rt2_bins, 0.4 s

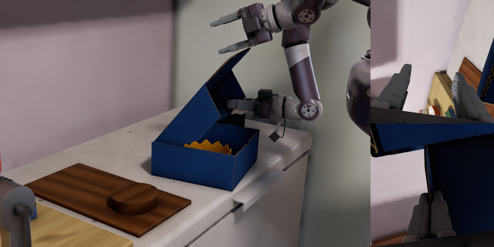R 457 -316 167, 100 -7 -5, 7 100 -2, 6. L 471 -166 378, 92 -7 -39, -38 10 -92, 60. Base. Camera 188 1093 555, 27 -91 -30, -96 -29 4

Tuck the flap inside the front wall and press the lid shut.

0 128 128 128 128 128 128 255 119 121 123 115 133 131 107 128 128 128
